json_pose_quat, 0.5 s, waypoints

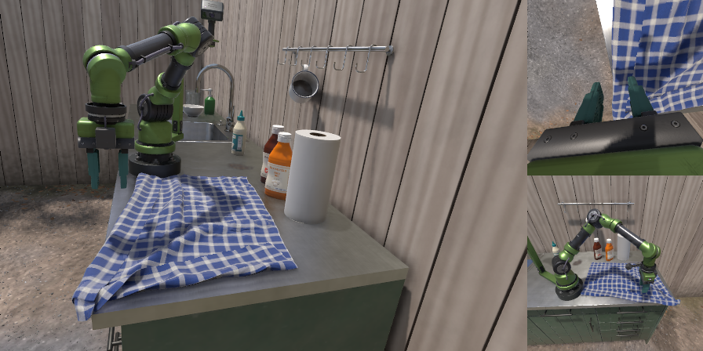R 151 -431 132, 1 -2 -100, 84 54 0, 40. Camera 561 -962 385, -17 93 -32, 97 22 11
{"arm": {"position": [0.151, -0.431, 0.132], "rotation": [0.007, 0.481, 0.877, -0.006], "gripper": 0.040}}

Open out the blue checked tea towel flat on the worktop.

{"arm": {"position": [0.338, -0.386, 0.092], "rotation": [0.003, 0.437, 0.899, -0.001]}}
